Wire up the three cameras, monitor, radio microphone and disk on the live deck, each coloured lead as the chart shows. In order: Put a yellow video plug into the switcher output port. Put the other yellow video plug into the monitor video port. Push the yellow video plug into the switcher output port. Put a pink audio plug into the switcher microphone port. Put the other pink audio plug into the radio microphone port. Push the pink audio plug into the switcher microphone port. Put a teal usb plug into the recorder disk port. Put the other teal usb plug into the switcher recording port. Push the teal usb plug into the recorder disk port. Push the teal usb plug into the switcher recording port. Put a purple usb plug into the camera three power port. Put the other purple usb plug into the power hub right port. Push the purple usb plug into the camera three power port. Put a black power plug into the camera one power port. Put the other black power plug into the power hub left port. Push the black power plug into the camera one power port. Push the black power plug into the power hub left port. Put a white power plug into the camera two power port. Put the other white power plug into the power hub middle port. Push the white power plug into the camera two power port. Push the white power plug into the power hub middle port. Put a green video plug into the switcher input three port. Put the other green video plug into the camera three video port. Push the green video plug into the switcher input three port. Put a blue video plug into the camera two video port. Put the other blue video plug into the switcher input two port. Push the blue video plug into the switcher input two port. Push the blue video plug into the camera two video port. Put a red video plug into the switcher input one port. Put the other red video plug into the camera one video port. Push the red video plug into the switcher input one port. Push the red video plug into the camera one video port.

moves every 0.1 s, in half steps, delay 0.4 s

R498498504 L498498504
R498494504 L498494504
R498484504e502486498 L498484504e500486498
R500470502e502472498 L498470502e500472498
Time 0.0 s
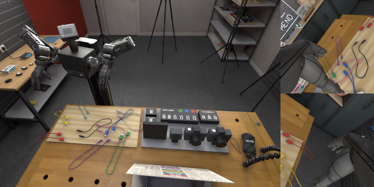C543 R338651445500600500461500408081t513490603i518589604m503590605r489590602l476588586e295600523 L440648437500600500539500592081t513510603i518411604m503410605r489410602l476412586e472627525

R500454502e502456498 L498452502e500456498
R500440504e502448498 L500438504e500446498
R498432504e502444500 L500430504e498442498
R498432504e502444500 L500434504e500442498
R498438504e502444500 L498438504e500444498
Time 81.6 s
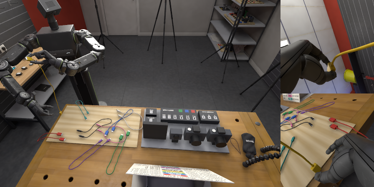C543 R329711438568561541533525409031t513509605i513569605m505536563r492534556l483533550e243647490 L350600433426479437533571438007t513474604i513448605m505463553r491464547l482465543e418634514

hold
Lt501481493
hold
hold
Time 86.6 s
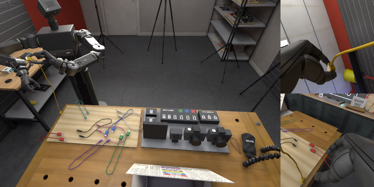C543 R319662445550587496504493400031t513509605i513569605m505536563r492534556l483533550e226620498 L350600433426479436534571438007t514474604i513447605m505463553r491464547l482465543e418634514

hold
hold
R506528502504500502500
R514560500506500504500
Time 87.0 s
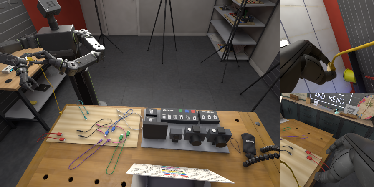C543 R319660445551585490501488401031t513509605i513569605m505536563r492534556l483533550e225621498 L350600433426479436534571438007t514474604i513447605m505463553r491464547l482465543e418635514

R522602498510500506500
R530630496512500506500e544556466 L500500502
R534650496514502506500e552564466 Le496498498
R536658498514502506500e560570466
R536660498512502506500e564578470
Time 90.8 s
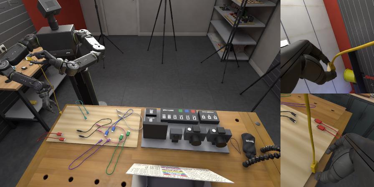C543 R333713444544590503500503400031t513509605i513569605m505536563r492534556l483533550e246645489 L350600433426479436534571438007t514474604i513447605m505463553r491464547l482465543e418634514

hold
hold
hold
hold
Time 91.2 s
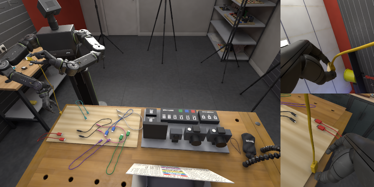C543 R333713444544590503500503400031t513509605i513569605m505536563r492534556l483533550e246645489 L350600433426479436534571438007t513474604i513447605m505463553r491464547l482465543e418634514

hold
hold
hold
hold
hold
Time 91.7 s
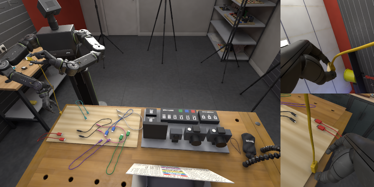C543 R333713444544590503500503400031t513509605i513569605m505536563r492534556l483533550e246645489 L350600433426479436534571438007t513474604i513447605m505463553r491464547l482465543e418634514

hold
R504510502500500498500t500502500i500499500
R512522502500500496500t500506500i500495500
R518536500
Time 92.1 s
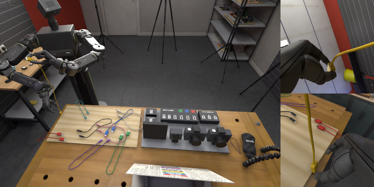C543 R333713444544590503500503400031t513509605i513569605m505536563r492534556l483533550e246645489 L350600433426479436534571438007t513474604i513447605m505463553r491464547l482465543e418634514

R522542500498500496500t500505500i500495500
R522540500498500496500t500504500i500495500
R518532502t500504500i500495500
R512520504t500504500i500495500
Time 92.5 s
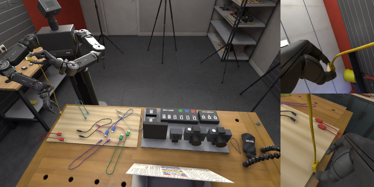C543 R334715444545589503501503400026t513513605i513566605m505536563r492534556l483533550e246647489 L350600433426479436534571438007t513474604i513447605m505463553r491464547l482465543e418634514

Rt500504500i500495500
R502504504t500504500i500495500
Rt500504500i500495500
Rt500505500i500495500
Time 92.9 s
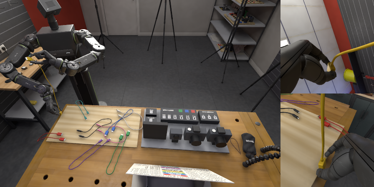C543 R337721443547588503501503400017t513518605i513560605m505536563r492534556l483533550e250653489 L350600433426479436534571438007t513474604i513447605m505463553r491464547l482465543e418634514

Rt500505500i500495500
Rt500505500i500495500
Rt500506498i500493498m500500499r500500499l500500499
Rt501513496i502486495m500500497r500500498l500500498
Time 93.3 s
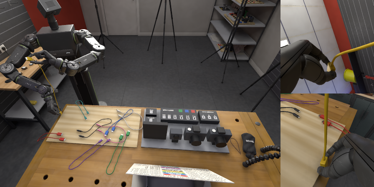C543 R338722444547588502501502400011t513522605i513555605m505536563r492534556l483533550e251653489 L350600433426479436534571438007t513474604i513447605m505463553r491464547l482465543e418634514

Rt502519493i504481492r500500497
Ri503482493m500500497l501500498
Rt502521493i502481493m500500497r500500498l501500498
Ri501481492r500500498
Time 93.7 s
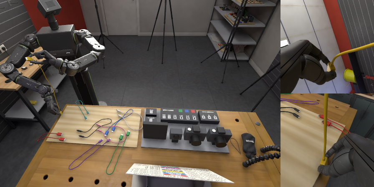C543 R338722444547588502501502400007t513524605i513552605m505536561r492534555l482533550e251653489 L350600433426479436534571438007t513474604i513447605m505463553r491464547l482465543e418634514

Rm500500497r500500498l500500498
hold
Rm500500497r500500498l500500498
hold
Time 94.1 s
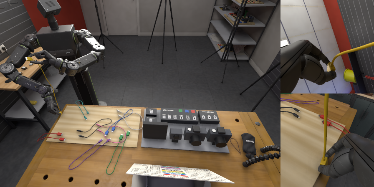C543 R338722443547588502501502400006t513525604i513552605m505536558r492534552l483533547e251653489 L350600433426479436534571438007t513474604i513447605m505463553r491464547l482465543e418634514

Rm500500498r500500498l500500498
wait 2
R498482502m500501499r499501499l500501499 L502528504504500502500
R500464502500498500500e498474492 L508558504512500504500
R502442502496496502500e492458490 L526582504534502516500
R506426504492492506500 L548588504560504530500
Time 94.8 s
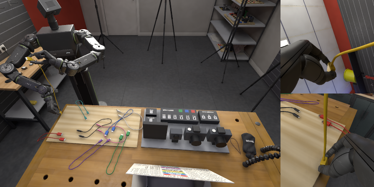C543 R338722443547588502501502400006t513525605i513552605m505536554r492533549l482533544e251653489 L350600433426479436534571438007t513474604i513447605m505463553r491464547l482465543e418634514

R512410506484484512500r500501499l500501500 L564582508582506541500
R518402510478478518500 L574572511592506545500
R524410512470470526500 L578566513596506545500
R526422512464464530500e524438484 L578564515598504543500
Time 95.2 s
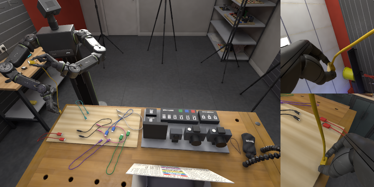C543 R338717443547588502502502400007t513525605i513552605m505537553r491534548l482534543e250648488 L352609433426482435530578445007t513474604i513447605m505463553r491464547l482465543e421641517

R528434512460460532500 L580564515598502543500
R530440512458460532500 L582566517600502541500t501482494
R530442514458460532500 L584566519600500541500
R530442514458460534500 L586568521600498541500e549490580
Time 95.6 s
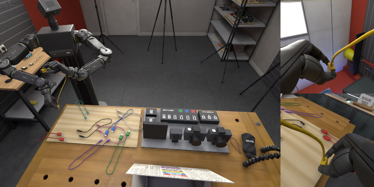C543 R340704444540592497512492401007t513525605i513552605m505537553r492535547l482535543e250641487 L362620434427495432510598482007t513474604i513447605m505463553r491464547l482465543e428648525

R530444514458458534500 L588572521600494539500e541488572
R528444514458458534500 L592574521600494539500e531494568
R528444514458458532500 L592578517600494539500e524500556
R528444514458460532500 L594582513600494541500e516498538
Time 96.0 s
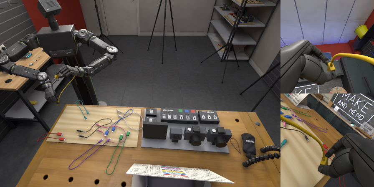C543 R344694445526595483535474410007t513525605i513552605m505537553r492535547l482535543e253633485 L376631436425514435487593536007t513474604i513447605m505463553r491464547l482465543e438650538

R528444514458460532500 L596584507598494541500e508496520
R526446514458460532500 L598588501598496543500e502494502
R524450514460462532500 L598588491598496543500e490500474
R522454512464464528500 L596588485594498543500e480500450
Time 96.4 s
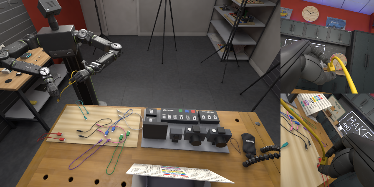C543 R349684447513592463562463431007t513525605i513552605m505537553r492535547l482535543e259622484 L392645439421531447466549580007t512474604i513447605m505463553r491464547l482465543e444649551

R518460510468470524500 L584580477584502539500
R514468508474476520500 L570570475570504533500
R508478506484484512500 L542544480546504520500
L520522490
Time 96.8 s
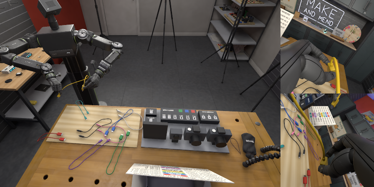C543 R353677448509584447579462452007t513525605i513552605m505537553r492535547l482535543e262616485 L406658439415536461459500591007t512474604i513447605m505463553r491464547l482465543e444649552

hold
hold
Lt503481493
R498498502500500500500
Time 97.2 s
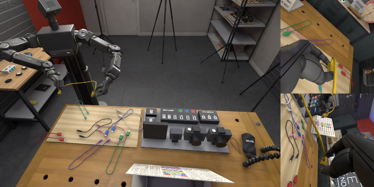C543 R356671449508576435590466471007t513525605i513552605m505537553r492535547l482535543e264610486 L419670435407530477465455582007t512474604i513447605m505463553r491464547l482465543e439649540

hold
hold
hold
hold
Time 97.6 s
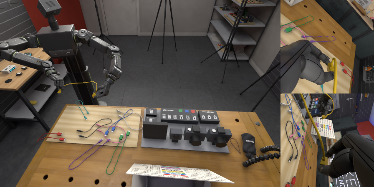C543 R356670449508575435590466472007t513525605i513552605m505537553r492535547l482535543e264610486 L419670435407530478465453581007t512474604i513447605m505463553r491464547l482465543e438649539

hold
B502504500
B504510500
B507518500
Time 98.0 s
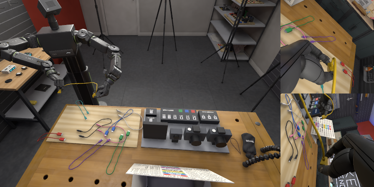C543 R356670449508575435590467472007t513525605i513552605m505537553r492535547l482535543e264610486 L419671435407530478465453581007t512474604i513447605m505463553r491464547l482465543e438649539

B509524500
B511529500
B513534501
B516540501
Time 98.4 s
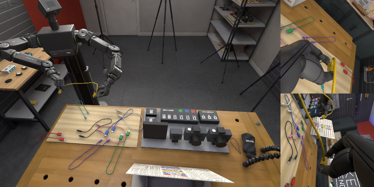C543 R359670448508575435590466472007t513525605i513552605m505537553r492535547l482535543e268610485 L422670435407531478465453581007t512474604i513447605m505463553r491464547l482465543e442649538

B518545500
B519550500
B520554501
B522557501
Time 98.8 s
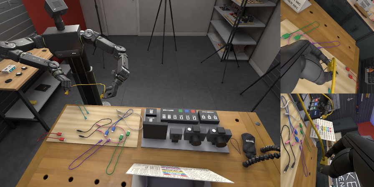C543 R374670445508575435590466472007t513525605i513552605m505537553r492535547l482535543e283610482 L437670432407531478465453581007t512474604i513447605m505463553r491464547l482465543e457649535

B524560501
Lt504481493 B525563500
B525566500
B526567501
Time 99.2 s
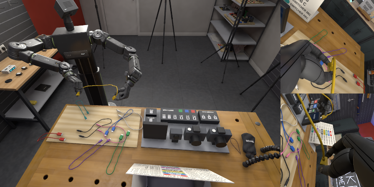C543 R397670440508575435590467472007t513525605i513552605m505537553r492535547l482535543e305610477 L460671427407530477465453581007t512474604i513447605m505463553r491464547l482465543e479649531

B526568501
B526568501
B526568500
B526567501
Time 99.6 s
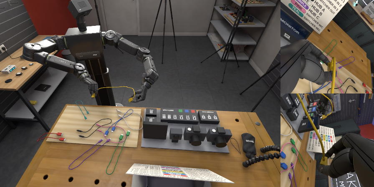C543 R422670435508576435590467472007t513525605i513552605m505537553r492535547l482535543e326610473 L485671422407531477465453581007t514474604i513447605m505463553r491464547l482465543e500649527

B526566501
B525564501
B524562500
B523559500
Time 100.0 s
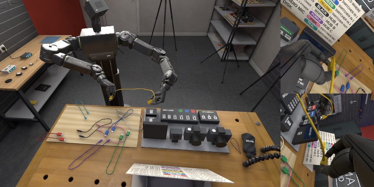C543 R455670429508575435590467473007t513525605i513552605m505537553r492535547l482535543e362610465 L518671415407530477465453581007t514474604i513447605m505463553r491464547l482465543e536649520

B521555501
B520551501
Lt501481493 B518546501
B516542500
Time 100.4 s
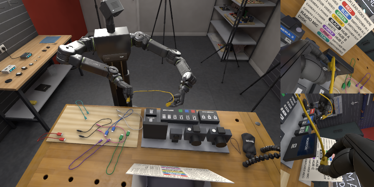C543 R479670424508576435590467473007t513525605i513552605m505537553r492535547l482535543e383610461 L542671410408530477465453581007t514474604i513447605m505463553r491464547l482465543e557649515

B514536500
B512531500
B510525501
B508520500
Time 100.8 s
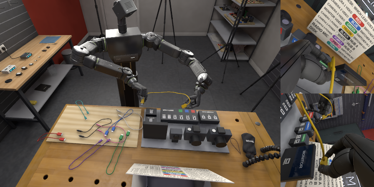C543 R501670419508575435590467473007t513525605i513552605m505537553r492535547l482535543e405610456 L564671406408530477464453581007t514474604i513447605m505463553r491464547l482465543e580649511

B505513500
Rt503520493r500501500 B502507500
hold
hold
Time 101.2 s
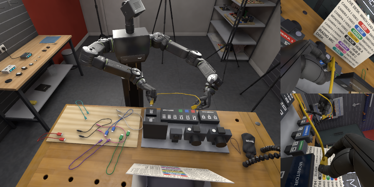C543 R514670417508575435590467473007t513525605i513552605m505537553r492535547l482535543e419610453 L577671404408530477464453581007t513474604i513447605m505463553r491464547l482465543e593649508

hold
hold
hold
hold
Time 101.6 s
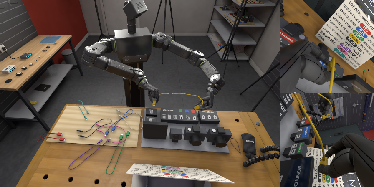C543 R516670416509575435590467473007t513525605i513552605m505537553r492536547l482535543e423610452 L579671404408530477464453581007t513474604i513447605m505463553r491464547l482465543e597649508

hold
hold
hold
hold
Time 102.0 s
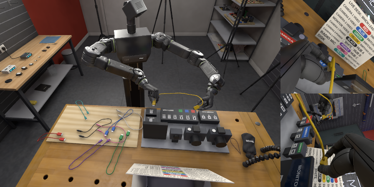C543 R516670416509576435590467473007t513525605i513552605m505537553r492536547l482535543e424610452 L580671403408530477464453581007t513474604i513447605m505463553r491464547l482465543e597649508

hold
R500526500498498506500 L496508502502500500500
R502558496494494512500 L492518502504500500500
R502598492490490520500e538556486 L490532502506502502500
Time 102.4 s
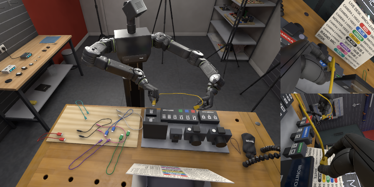C543 R516670416509575435590467473007t513525605i513552605m505537553r492536547l482535543e423610452 L579671404408530477464453581007t513474604i513447605m505463553r491464547l482465543e597649508

R504626488488488526500e540582484 L488540500508502502500
R506644486486486530500e542608486 L486548500510502502500
R506654486484486532500e532636492 L484554500512502502500
R504656482484486534500e526648502 L484554502512502502500
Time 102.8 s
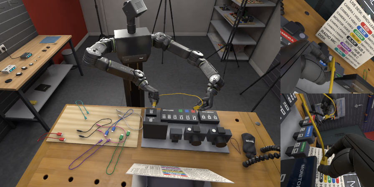C543 R516675416507575434592469475007t513525605i513552605m505537553r492536547l482535543e425611452 L579672404408531477464452580007t513474604i513447605m505463553r491464547l482465543e597649507

R500648474486488532500e520650512 L484550502512502502500
R498614458488490524500e518618516 L488540502510502502500
R494576448492492516500e512582516 L488536502508502502500
R492538456e508544510
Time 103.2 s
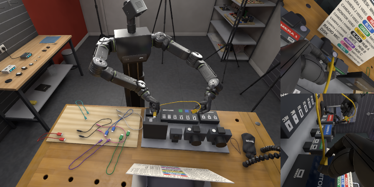C543 R518698413500570429597483484007t514525605i513552605m505537553r492536547l482535543e431626450 L577680403407530480466447578007t513474604i513447605m505463553r491464547l482465543e595651505

Re506518504
hold
L496500504
hold
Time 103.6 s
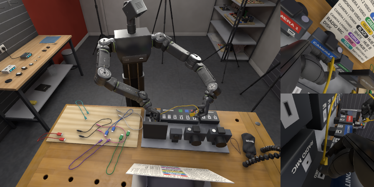C543 R518716405495565424599496490007t514525605i513552605m505537553r492536547l482535543e434647452 L576688403406530483468442575007t513474604i513447605m505463553r491464547l482465543e592654503

hold
hold
hold
R496500500 L496496502
hold
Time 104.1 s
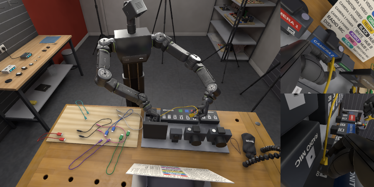C543 R517716404495565424599496490007t514525605i513552605m505537553r492536547l482535543e434647452 L575688403406530483468442575007t513474604i513447605m505463553r491464547l482465543e592655502

hold
L496498502
L496498502
Rt501520493
hold
R498498500500500502500
R498496496500498504500
R498496492500496506500
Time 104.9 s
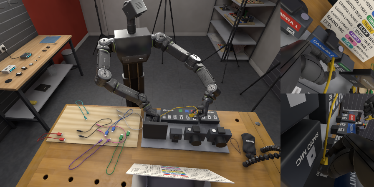C543 R517717404495565424599496490007t514525605i513552605m505537553r492536547l482535543e434648452 L575688403406530483468442575007t513474604i513447605m505463553r491464547l482465543e592655502

R498496488500494508500
R498498488500494508500e510496500
R498498488500496506500e506504502
R496498492e502510502
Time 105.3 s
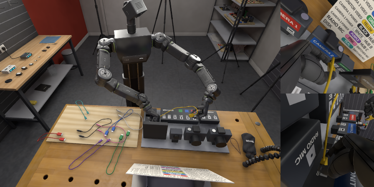C543 R517716403495565424600498491007t513525605i513552605m505537553r492536547l482535543e434647452 L575688403406530483468442575007t513474604i513447605m505463553r491464547l482465543e592655502

R496498492e502508502
R496498492e502508502
R496500488e506504502
R496500488
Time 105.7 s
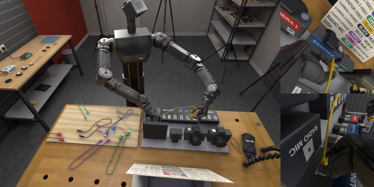C543 R517716401494565424600501494007t513525605i513552605m505537553r492536547l482535543e435646452 L575688403406530483468442575007t513474604i513447605m505463553r491464547l482465543e592654502

R494500484
R494500484
Rt498520493
hold
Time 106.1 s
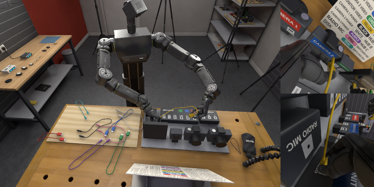C543 R517716400494565424600501494007t514525605i513552605m505537553r492536547l482535543e435647452 L575688403406530483468442575007t513474604i513447605m505463553r491464547l482465543e592654502

hold
R494500492502498504500t498523491i504479491
R494498490504496508500t498525490i504477490
Ri505476489
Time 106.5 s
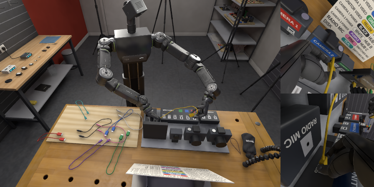C543 R517716399495565424600501494007t515525605i513551605m505537553r492536547l482535543e436647452 L575688403406530483468442575007t513474604i513447605m505463553r491464547l482465543e591654502

R494498486
R492498486t497525490
R492498484500500500500
hold
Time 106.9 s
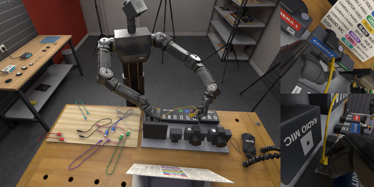C543 R517717399494566425600504496006t515525604i513552605m505537553r492536547l482535543e436646452 L575688403406530483468442575007t513474604i513447605m505463553r491464547l482465543e591654502

hold
hold
R494500494t497519493i504481492
R494498500t499507498i501493498
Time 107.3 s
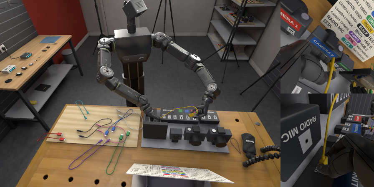C543 R517716398494567426600505496006t516525604i513552605m505537553r492536547l482535543e437644452 L575688403406530483468442575007t513474604i513447605m505463553r491464547l482465543e591654502

R496498506t501500500i499500500
Rt500499500i496501500
R498498506t500498500i499501500
Rt500498500i499502500
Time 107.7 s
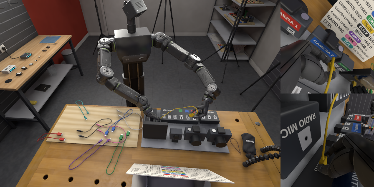C543 R517716397494567426600505496007t516525605i518552606m505537553r492536547l482535543e437644452 L575688403406530483468442575007t513474604i513447605m505463553r491464547l482465543e591654502

Rt500495499i499505499m500500501r500499501l500500501
Rt499492500i499509499m500499505r500499504l500499503
Rt498493500m500500505r500499503
Rt498496500m500500505r500499506l501498503
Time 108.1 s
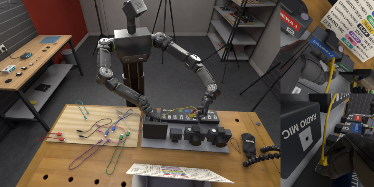C543 R517716398494566426600505496011t516523605i514554606m505537553r492536547l482535543e436644451 L575688403406530483468442575007t513474604i513447605m505463553r491464547l482465543e592654502

Rt498499500m500500505r500499504l501499503
Rr500500504l501499502
Rm500500503r500500502
Rl500500501
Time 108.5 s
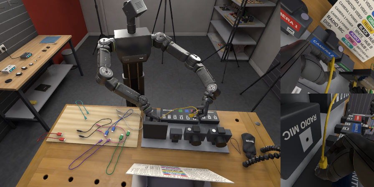C543 R517716398494566426600505496022t514515605i513563605m505537557r492535551l482534546e436644451 L575688403406530483468442575007t513474604i513447605m505463553r491464547l482465543e592654502

R496498510498502498500l500500501
R496498516496504496500l500500501
R496500526496508494500l500500501
R498500528494510492500
hold
